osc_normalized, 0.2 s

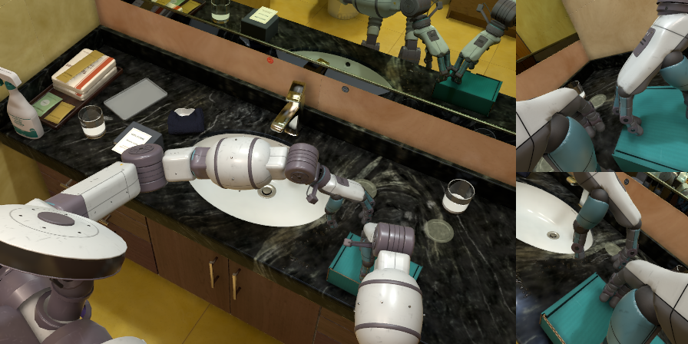R 821 -190 917, -13 -3 -99, 78 61 -12, 78, tips 22 9 153, 30 107 155, 6 107 154. L 870 -76 938, 0 -20 -98, -87 49 -10, 66, tips 22 -17 154, 30 -103 154, 6 -103 155. Base. Camera 50 -611 2242, 43 49 -76, 76 -65 2

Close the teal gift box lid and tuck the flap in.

[0.052, -0.040, 0.123, -0.006, -0.004, 0.022, 0.22, 0.007, 0.144, -0.012, 0.000, -0.101, -0.003, 0.001, -0.061, -0.007, -0.171, 0.327, 0.068, 0.042, -0.120, 0.165, -0.17, 0.000, 0.000, 0.000, 0.000, 0.007, 0.002, 0.000, 0.000, 0.000, 0.000, 0.000, 0.000]
